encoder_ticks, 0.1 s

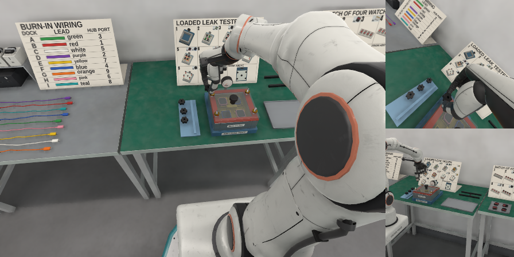R joints 5 -4 118 15 40 -50, 581 26 166, -2 1 -100, 95 30 -1, 11, tips 22 44 176, 22 88 178, 9 64 89, -14 60 79, -31 59 72. Torso joints 416. Base. Head -6 54. Camera 14 149 673, 59 -6 -81, -10 -99 0
2110,2005,3392,2220,2503,1479,11,22,44,176,22,88,178,9,64,89,-14,60,79,-31,59,72,416,0,0,2048,1980,2661

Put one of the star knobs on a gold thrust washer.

2107,2022,3387,2156,2448,1624,0,22,55,173,23,79,175,9,63,90,-14,61,79,-30,59,72,416,0,0,2048,1979,2661
